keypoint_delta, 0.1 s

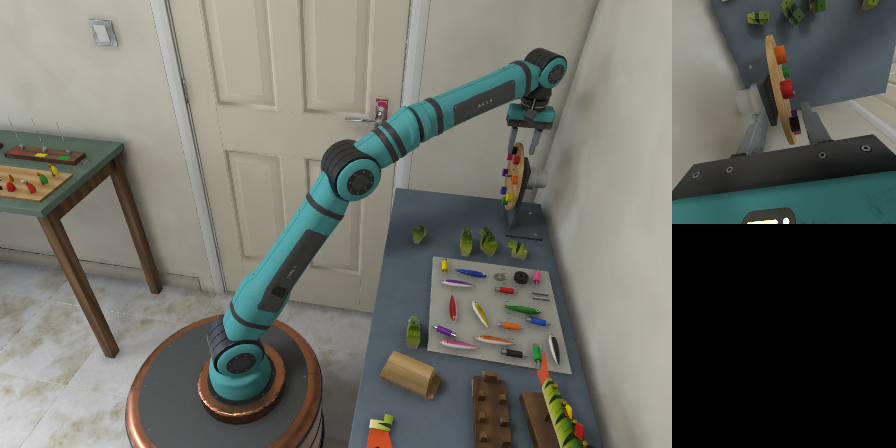R 517 615 1143, 0 100 0, -98 0 20, 46. Base. Camera 875, 0 61 79, 100 0 0

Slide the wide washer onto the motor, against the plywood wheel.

R499476492497501499497500499 B500500500
